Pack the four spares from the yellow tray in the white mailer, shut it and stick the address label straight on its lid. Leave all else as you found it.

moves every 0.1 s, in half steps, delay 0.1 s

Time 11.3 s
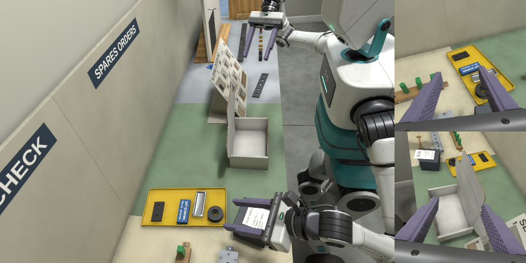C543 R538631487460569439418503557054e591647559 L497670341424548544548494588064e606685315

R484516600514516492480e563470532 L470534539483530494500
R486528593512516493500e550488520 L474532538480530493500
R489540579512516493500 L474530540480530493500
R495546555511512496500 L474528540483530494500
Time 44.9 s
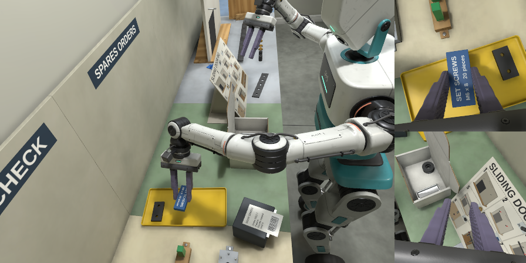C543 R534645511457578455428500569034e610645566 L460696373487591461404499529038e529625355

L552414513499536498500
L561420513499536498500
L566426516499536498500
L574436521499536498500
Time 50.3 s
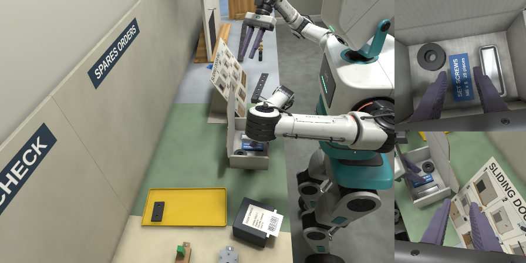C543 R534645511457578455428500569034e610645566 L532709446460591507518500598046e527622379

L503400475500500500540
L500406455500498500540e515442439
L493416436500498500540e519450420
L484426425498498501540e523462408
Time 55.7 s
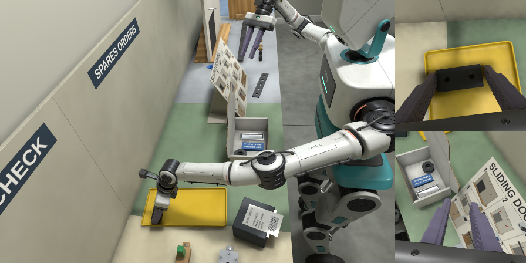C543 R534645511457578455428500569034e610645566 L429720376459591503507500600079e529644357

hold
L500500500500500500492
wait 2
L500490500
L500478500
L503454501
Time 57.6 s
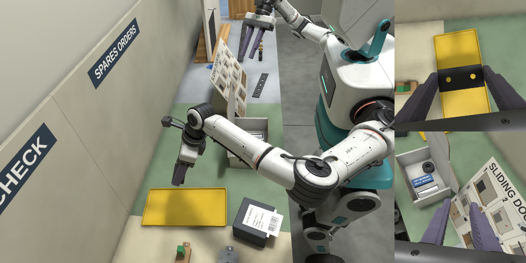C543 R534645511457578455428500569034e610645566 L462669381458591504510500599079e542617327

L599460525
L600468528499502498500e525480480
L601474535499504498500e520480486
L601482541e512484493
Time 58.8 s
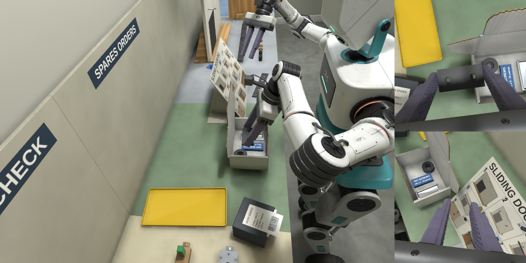C543 R534645511457578455428500569034e610645566 L524666414460591506516501599079e543603335

L558546579502502499500
L550552582502504499500
L542556583e470502612
L532562578e477510609
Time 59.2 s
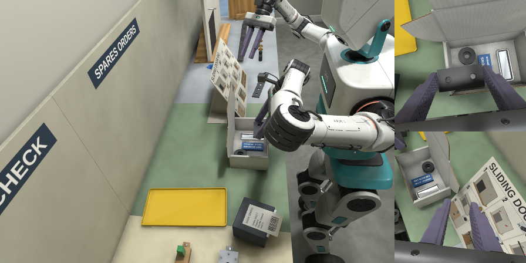C543 R534645511457578455428500569034e610645566 L535678431460591507518500598079e534602359

L523562573
L512558555
L504552539
L498538522
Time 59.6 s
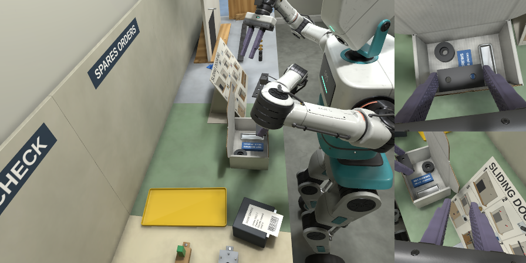C543 R534645511457578455428500569034e610645566 L538689443460591507518500598079e531605374

L497522510
L499510503
hold
hold
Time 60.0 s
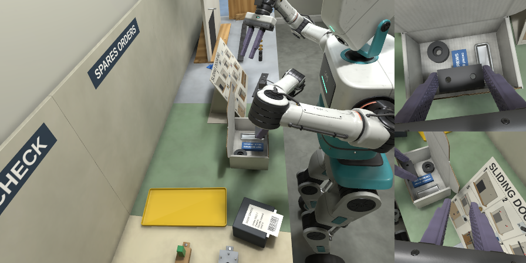C543 R534645511457578455428500569034e610645566 L538694445460591507518500598079e530609378

hold
L490504502
L480514503
L476538505
L478560504
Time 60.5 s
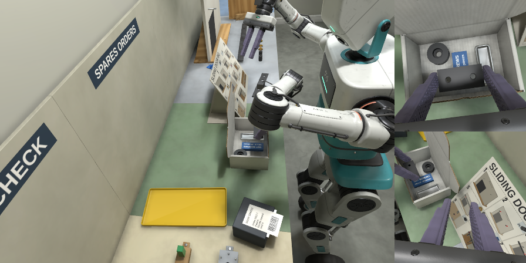C543 R534645511457578455428500569034e610645566 L536696446460591507518500598079e530610377

L486568503
L494566502e493536515
L500556500e497526516
L500542500
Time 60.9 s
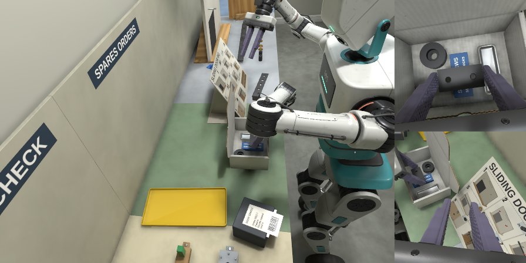C543 R534645511457578455428500569034e610645566 L533710446460591507518500598079e528619380

L500528500
L500516500500500500510
L500506500500500500508
L502502499
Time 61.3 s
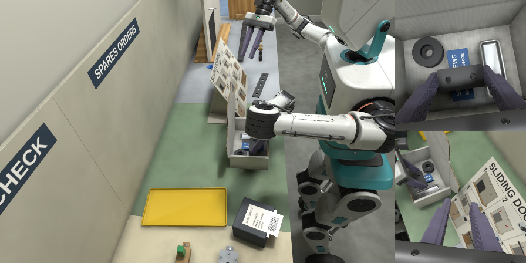C543 R534645511457578455428500569034e610646566 L532717446460591508518500598079e528623381

hold
hold
hold
hold
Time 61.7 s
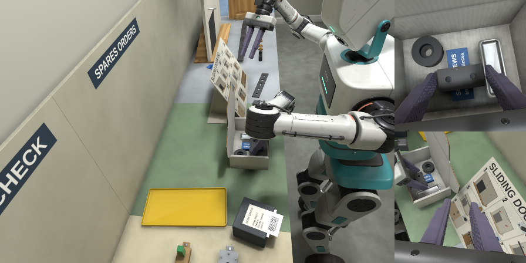C543 R534645511457578455428500569034e610646566 L533717446460591507518500598087e528623381

hold
L500490500
L500478500
L502460499
L504442499
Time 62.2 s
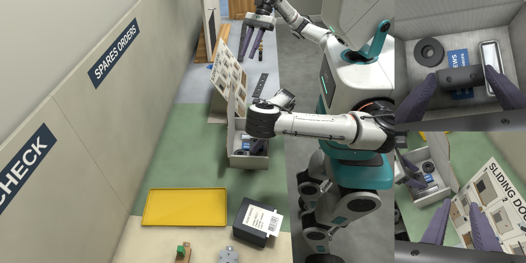C543 R534645511457578455428500569034e610646566 L533714446460591507518500598087e528622381

L504422500499506498500
L504408500499514498500
L503402497499520496500e513442456
L500400494498526494500e518442446
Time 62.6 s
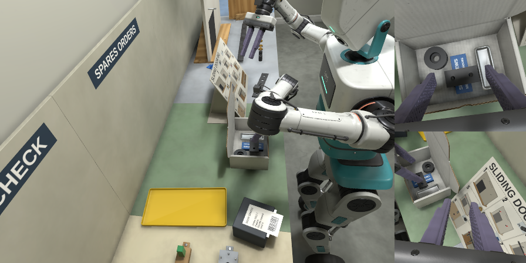C543 R534645511457578455428500569034e610645566 L534693446462592511527500596087e530609373

L498404490498528494500e518454440
L498412484498526494500
L496428478496522495500
L495444476497518497500
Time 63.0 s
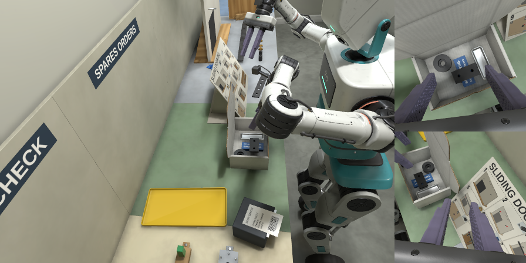C543 R534645511457578455428500569034e610645566 L534676443468593516543500590087e533603363

L495464481499512498500
L497482486
L497492493500502500500
hold
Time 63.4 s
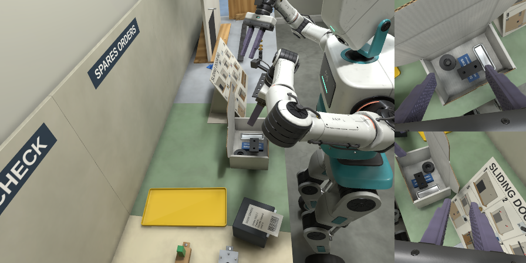C543 R534645511457578455428500569034e610645566 L533669439470594518550500587087e535601355

L500500500
hold
B499500500
B491500500
B476500500
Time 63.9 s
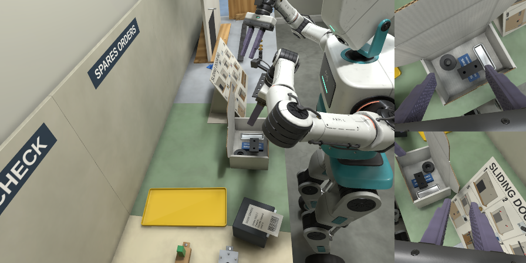C543 R535645511457578455428500569034e611645566 L533669439470594517551500586087e536601354

B461500499
B450500499
B447500499
B451500499
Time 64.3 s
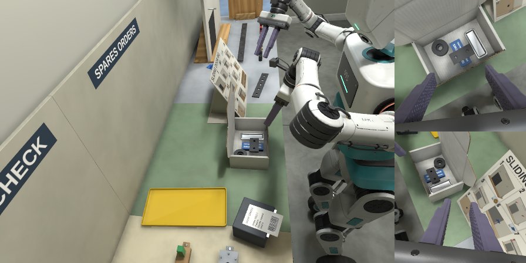C543 R552645508457578455428500569034e625645563 L551669436470594518551500586087e550601352

B461500500
B475500500
hold
hold
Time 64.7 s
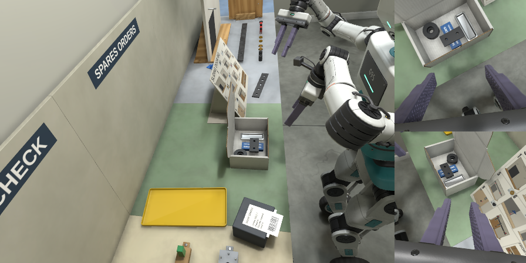C543 R568644505456578456428499570034e643645560 L566668434470594518551500586087e567601349

hold
hold
hold
hold
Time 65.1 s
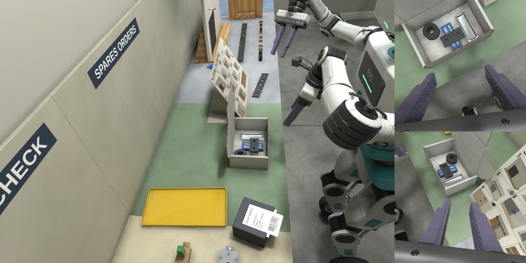C543 R567645506457578455428500570034e643645560 L565669434470594518551500586087e567601349

hold
Re503494501
Re522478507
Re531466510
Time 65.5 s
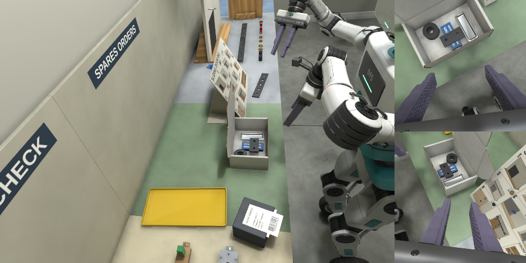C543 R567645506457578456428500570034e645643561 L565669434470594518551500586087e567601349

Re531462508
Re526466505
Re523468504
Re523474504
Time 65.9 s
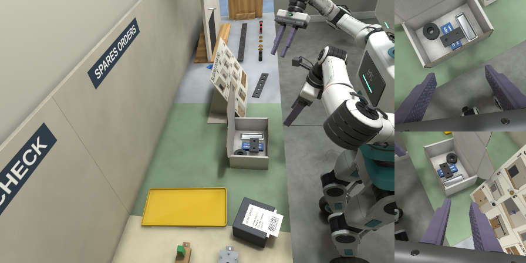C543 R567645506457579456428500570034e649637562 L565669434470594518551500586087e567601349

Re519478504
Re515480501 Le500498500
Re513482501 Le502500499
Re510486498
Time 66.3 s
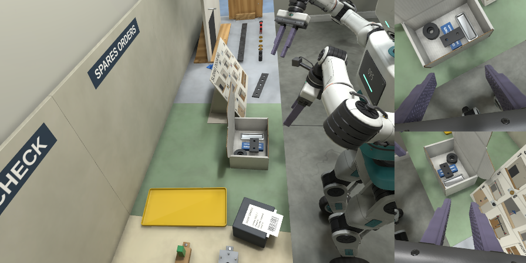C543 R567645506457578456428500570034e653632562 L565669434470594518551500586087e567601349

Re512486498
hold
Re508486499 Le500502500
hold
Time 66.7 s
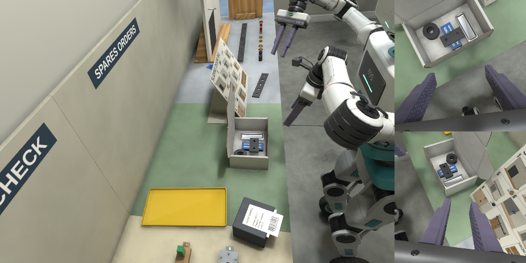C543 R567645506457578456428500570034e655630562 L565669434470594518551500586087e567601349

hold
hold
hold
R493502498502498499500 L491496499500504500460
R483504494504496499500 L483492500500508500460
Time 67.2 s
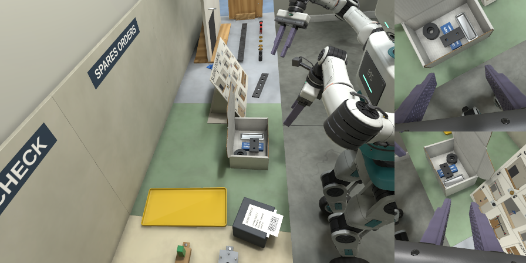C543 R567645506457578455428500570034e656628562 L565669434470594518551500586087e567601349

R470510490507490495500 L470488499500514500460
R458512486512486493500 L459484498497520499500
R444516483516482492500 L447482496497528499500
R433518480520478490500 L438482494500534500460
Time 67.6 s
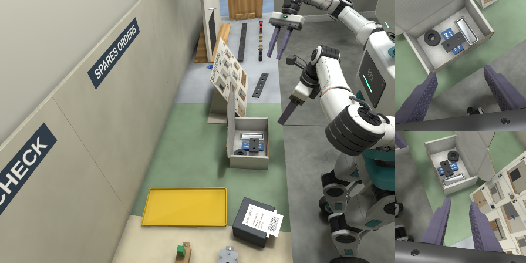C543 R561646504462582457423498564034e646626561 L559666434473594520559500580072e567603346

R428520478522476490500 L434482489500536500500
R428520478522476490500e397470453 L433484482497536499500
R428522480522476490500 L435488480498536501500
R426520481520476490500 L436492477498536501500
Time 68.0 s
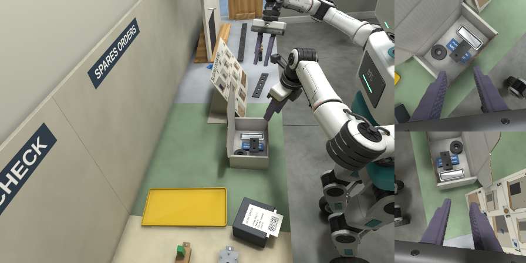C543 R546651499476591465413497549034e622621553 L545662431480595525578500562047e567608340

R426524481520476490500 L436494473498538501500
R427526483522478492500 L437496468498538501500
R432528483522478492500 L438498466498536501500
R439532485521478492500 L440498465498536501500
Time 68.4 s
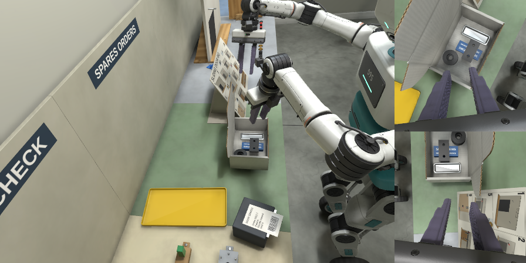C543 R528657494491597478405498530034e598616532 L529661424489595529594501535032e566614338

R451536489515482494500 L441500462497536499500
R465536492511488496500 L443500462496538501500
R480530497 L445502461496538501500
R491522499503498501500 L444504459498536501500
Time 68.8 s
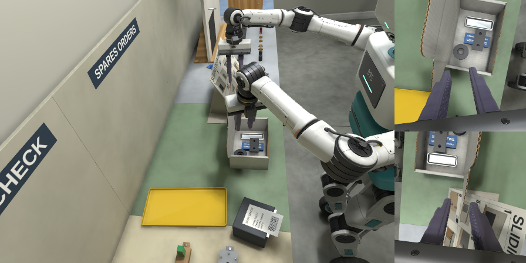C543 R519664491499599487402501518034e590617519 L516661416497596529600500508032e564617341

L446508458498534501500
R498502501 L448510458498534501500
L454514462498528501500
L460520468498520501500
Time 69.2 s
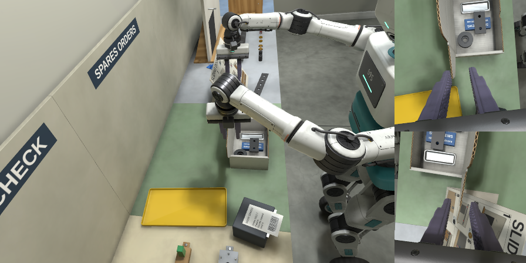C543 R518666492498599488402500517034e589618519 L505662406506596528598499482032e562618349

L473522478496512501500
L488518490
L497510497
hold
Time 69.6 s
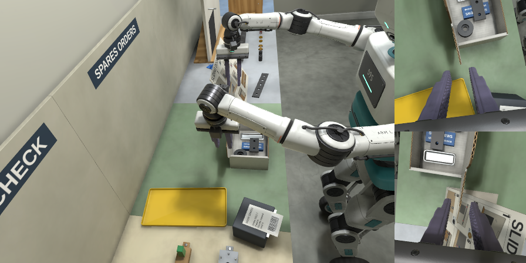C543 R518666492498599488402500517034e589617519 L500666403508596526597499475032e561619352

hold
hold
R500504500 L500504500
R499510498 L503508501500498500500
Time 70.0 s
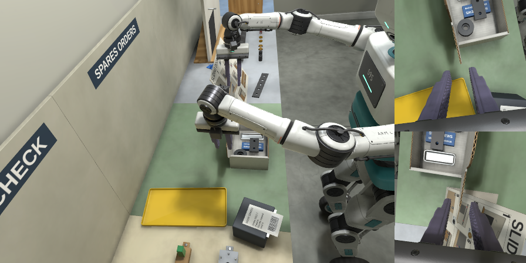C543 R518666492498599488402500517034e590617519 L500667402507596526597499475032e561619352

R499520498500502500500 L504518505500494500500
R500526496500504500500 L505526507502492499500
R499534496 L505536509502492499500
R499538496 L506544511500494500500
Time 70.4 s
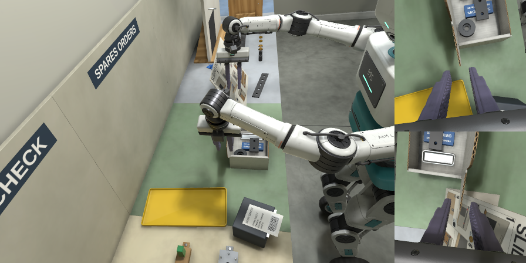C543 R518671491498599488402500519034e590619520 L501671403506596527598499480032e561621349

R499534496 L505546513
R499528498 L503542514500498500500
R499518498 L502534510
R499510498500500500466 L502528506
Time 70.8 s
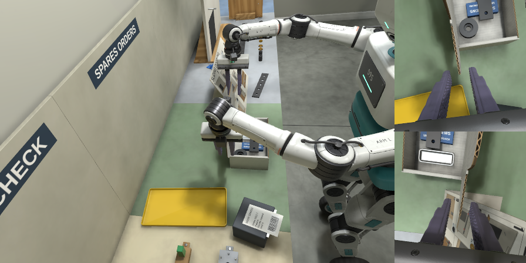C543 R518678490498599488402500519034e590623521 L502681406506596527598499482032e561626348

R501504497 L501518504
L501512502
R500500500 L501506502
hold
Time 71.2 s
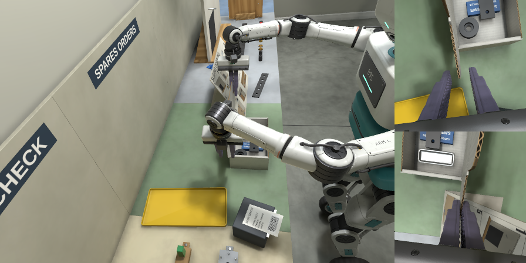C543 R518678490498599488402500519002e590624521 L502685407506596527598499482032e561628347

hold
L500500500500500500468
hold
hold
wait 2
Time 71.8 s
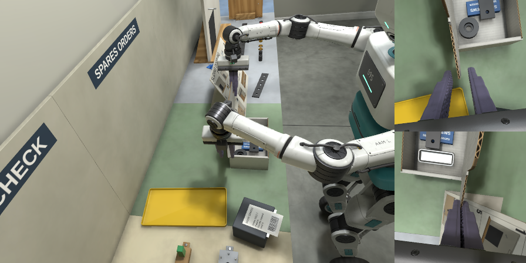C543 R518678490498599488402500519002e590624521 L502685407506596527598499482007e561628347

hold
hold
L500500500500500500500
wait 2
R502500499500506500500 L504500499500496500500
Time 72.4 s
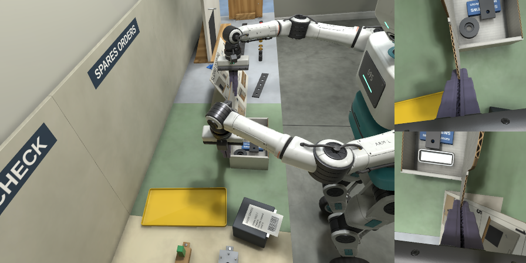C543 R518678490498599488402500519002e589624521 L502685407505596527598500482002e561628347

R506500498500512500500 L508500499500488500500
R510500498500518500500 L512500498500482500500e506490476
R512500498500524500500 L515500499500476500500e508492471
R513500495500530500500 L517500500499470498500e510498470
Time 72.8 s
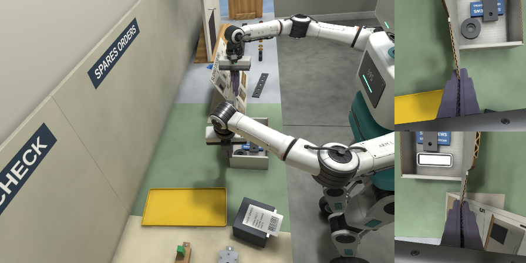C543 R519678490496599488404500529002e591624523 L504685407502596527600500492002e562627343

R515500494500534500500 L522498500499466498500e513496467
R514500492499536498500 L522498502499464498500
R514500491499536498500 L521498505499464498500
R514500491500536500500 L519500506500464500500
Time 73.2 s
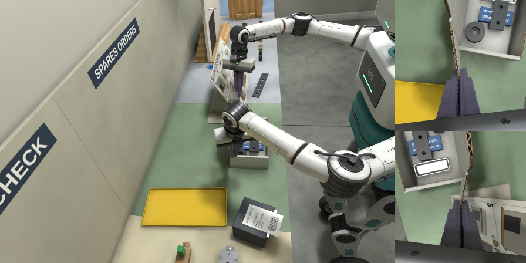C543 R522678488494599489415500552002e593624527 L509684407495596527598500518002e564627336

R515500488500536500500 L522500507500466500500
R513500489500536500500 L520498507499466498500
R512500487499534498500 L521498509499464498500
R510500488499534498500 L519500512499464498500
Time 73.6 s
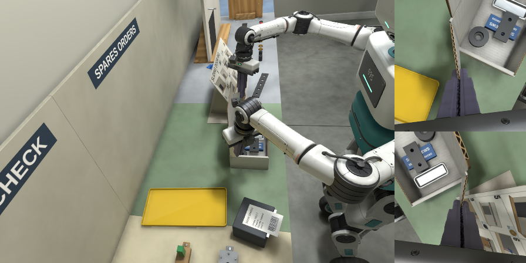C543 R525679486491599492432500573002e595623530 L513685408488596525590500543002e566625332

R510500486500536500500 L518500513500464500500
R509500484500536500500 L518500513500464500500
R509500484500536500500 L518498513500466500500
R509502484501534502500 L516500515501466502500
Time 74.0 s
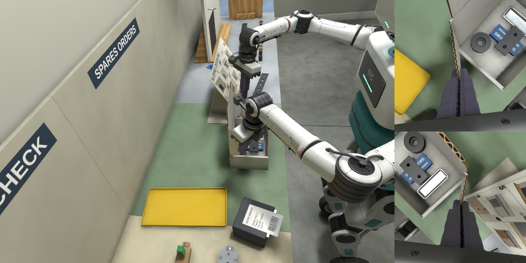C543 R527679482489599495457500590002e595622530 L517685411481596520573500569002e567624332

R511502483501534504500 L517502517501464504500
R511502483500536506500 L517502517502464506500e497488510
R510504481500536506500 L517502517502466506500e497482514
R508504482500534506500 L515504518502466506500e494486519
